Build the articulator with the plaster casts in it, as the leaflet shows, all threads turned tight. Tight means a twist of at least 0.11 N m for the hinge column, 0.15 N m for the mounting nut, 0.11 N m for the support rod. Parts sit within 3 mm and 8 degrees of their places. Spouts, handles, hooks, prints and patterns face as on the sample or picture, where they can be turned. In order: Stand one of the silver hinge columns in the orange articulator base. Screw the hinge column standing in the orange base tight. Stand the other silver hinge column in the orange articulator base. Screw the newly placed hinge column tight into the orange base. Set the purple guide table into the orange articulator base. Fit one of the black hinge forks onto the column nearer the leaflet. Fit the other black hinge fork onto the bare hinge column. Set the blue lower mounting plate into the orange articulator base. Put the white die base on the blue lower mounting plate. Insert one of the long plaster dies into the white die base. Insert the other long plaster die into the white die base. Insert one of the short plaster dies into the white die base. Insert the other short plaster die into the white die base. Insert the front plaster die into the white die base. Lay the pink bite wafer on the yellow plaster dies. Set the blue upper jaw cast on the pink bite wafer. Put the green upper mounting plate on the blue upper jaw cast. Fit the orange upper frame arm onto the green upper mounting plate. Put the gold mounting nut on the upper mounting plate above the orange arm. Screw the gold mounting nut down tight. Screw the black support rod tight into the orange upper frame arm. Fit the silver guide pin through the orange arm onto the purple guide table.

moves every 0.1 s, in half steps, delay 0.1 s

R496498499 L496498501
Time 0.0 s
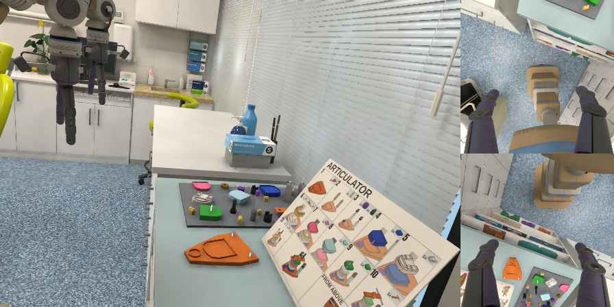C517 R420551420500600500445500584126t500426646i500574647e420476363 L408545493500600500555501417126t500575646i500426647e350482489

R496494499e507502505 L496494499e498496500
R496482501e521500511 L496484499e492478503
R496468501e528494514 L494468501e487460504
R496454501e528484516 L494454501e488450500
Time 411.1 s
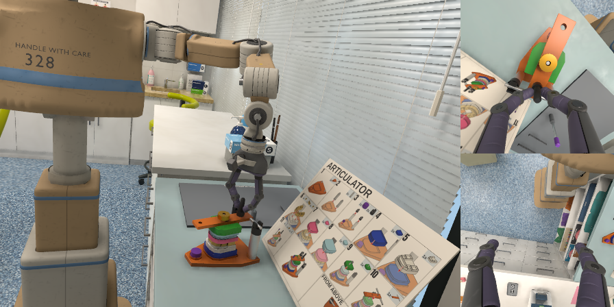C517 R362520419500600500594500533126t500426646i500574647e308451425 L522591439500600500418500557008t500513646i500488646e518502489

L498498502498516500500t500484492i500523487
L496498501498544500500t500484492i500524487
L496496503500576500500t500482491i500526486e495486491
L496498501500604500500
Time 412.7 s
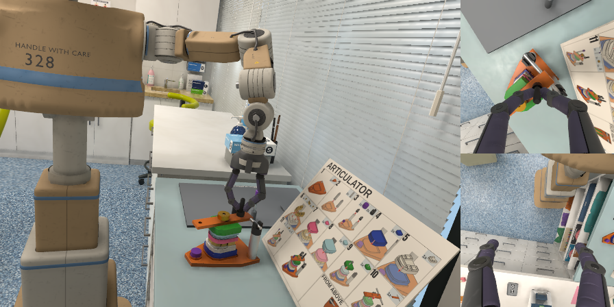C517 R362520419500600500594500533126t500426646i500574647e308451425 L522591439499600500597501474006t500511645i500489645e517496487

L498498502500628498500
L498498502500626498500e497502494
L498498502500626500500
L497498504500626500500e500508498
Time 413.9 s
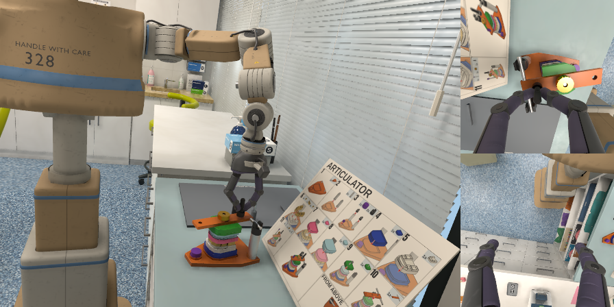C517 R362520419500600500594500533126t500426646i500574647e308450425 L522592439500600500406500466006t500511645i500489645e517496487

L498498502500510500500
hold
hold
Lt500491496i500514494
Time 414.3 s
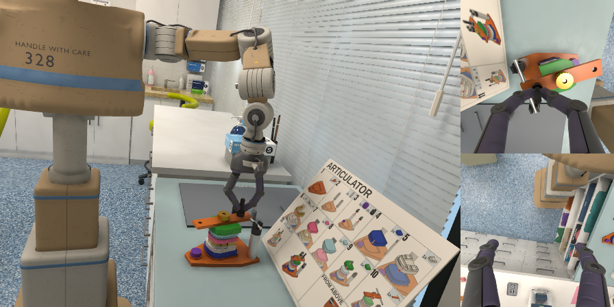C517 R362520419500600500594500533126t500426646i500574647e308450425 L522592439500600500403500474006t500512645i500489645e517495487

Lt500501500i500501500
Lt500502500i500498500
Lt500502500i500498500
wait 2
L496496503500484500500
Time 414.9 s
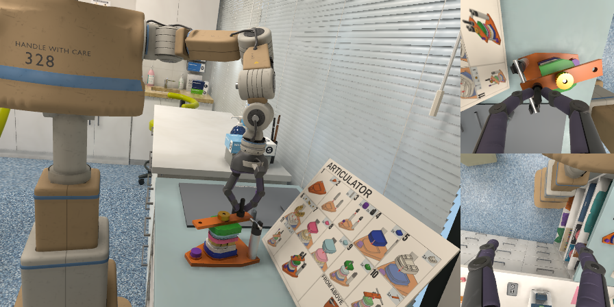C517 R362520419500600500594500533126t500426646i500574647e308450425 L522592439500600500403500474011t500514645i500487645e517495487

L496496503500456500500
L498496502500424500500
L498496502500396500500
L498496502500380500500
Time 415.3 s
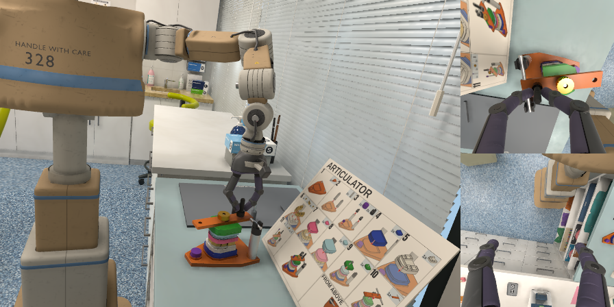C517 R362520419500600500594500533126t500426646i500574647e308450425 L522592439500600500414500448011t500514645i500486645e517496488

L498496502500376500500
L498496502500374500500
L496496503500372500500
L496496503500372500500e499506496
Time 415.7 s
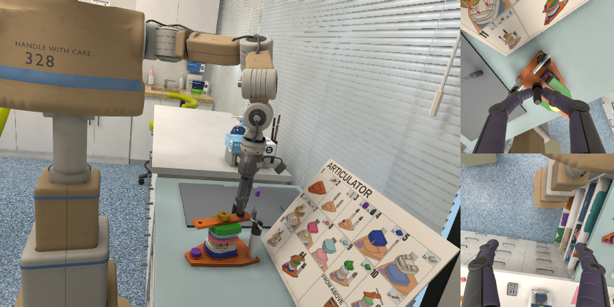C517 R362520419500600500594500533126t500426646i500574647e308450425 L522592439500600500472500404011t500514645i500487645e518500489

Re504502499 L496496501502374500500
L498496500502376500500e493496489
L497500504500374500500
L498492502500374500500e499490496
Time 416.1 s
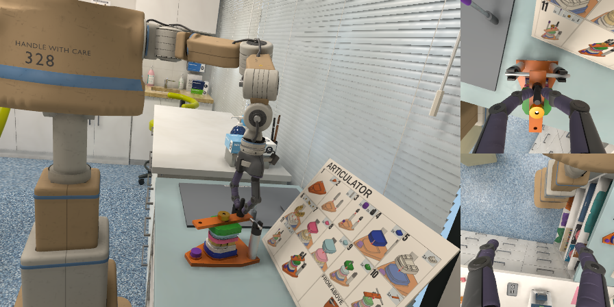C517 R362520419500600500594500533126t500426646i500574647e308451425 L522592439500600501566501425012t500515645i500487645e518502488

L496498503500374500500e497498494
L496496501500372500500
L498494500500376500500e497500494
L497498504502374500500e497500492
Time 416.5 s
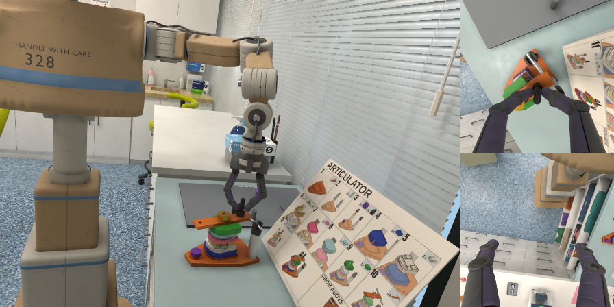C517 R362520419500600500594500533126t500426646i500574647e308450425 L522592439500600500600500493012t500515645i500486645e518501489

L498496502500376500500e495496493
L496496501500376500500
L498496502500372500500e501500496
L497498504500372502500e500498498
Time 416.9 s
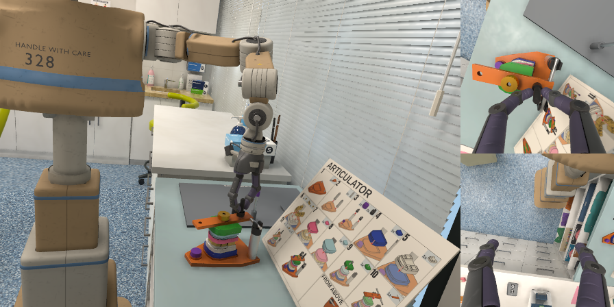C517 R362520419500600500594500533126t500426646i500574647e308451425 L522592439500600500569500572012t500515645i500486646e518501488

L498496502500374500500
L498494502500374500500e499498496
L497496504500372500500
L496496501500384500500e501502496
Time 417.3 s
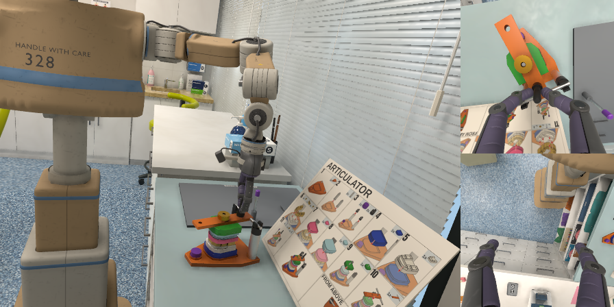C517 R362520419500600500594500533126t500426646i500574647e308451425 L522591439500600500487500599012t500514645i500486646e518501489

L496498503500402500500
L496496501500434500500
L497496504500468500500
L498496502
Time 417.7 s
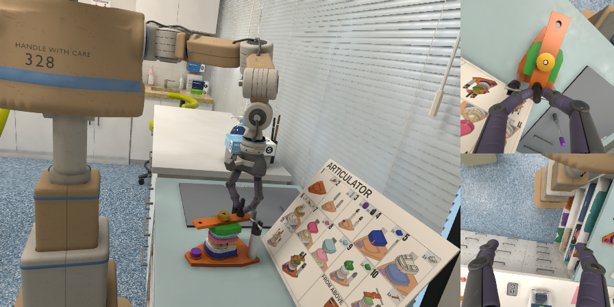C517 R362520419500600500594500533126t500426646i500574647e308451425 L522591439500600500420500561012t500514645i500486646e518502489

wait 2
Lt500498501i500503501
hold
Lt500497501
Lt500498499i500505498
Lt500490495i500516492
